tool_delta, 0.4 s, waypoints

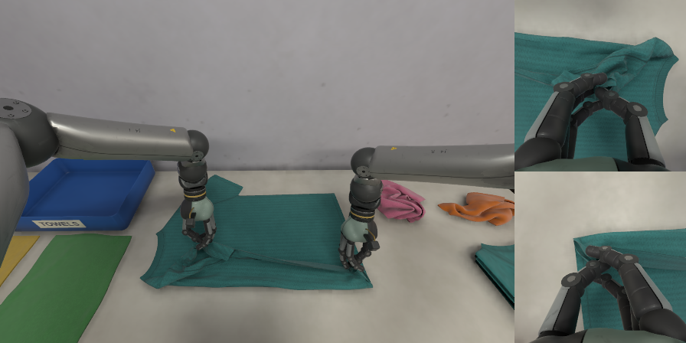R 283 608 275, 0 90 -43, -100 0 -1, 0, tips 0 7 141, 23 -11 141, 0 20 153, -23 -11 140. L -172 583 329, 0 92 -39, -100 0 -1, 0, tips 0 2 141, 23 0 143, 0 -15 148, -23 2 141. Base. Head 0 42. Camera 672, 0 67 74, 100 0 0

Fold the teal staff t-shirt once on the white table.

R525504496500493500500t500513490i500501500m500467486r500500500 L545494486500493500500t500484490i500504498m500520492r500501499 B500500500
